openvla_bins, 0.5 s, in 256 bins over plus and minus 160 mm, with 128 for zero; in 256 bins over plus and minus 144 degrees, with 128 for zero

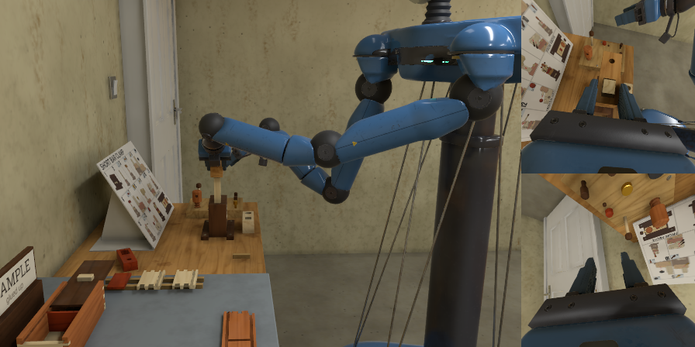R -123 -39 1778, -69 55 47, -44 20 -88, 46. L -138 -26 1476, -3 45 89, 100 -1 4, 38. Base. Camera 540, 0 -97 -23

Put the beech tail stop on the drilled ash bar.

128 128 128 128 128 128 123 128 135 130 128 128 128 65 128 128 128
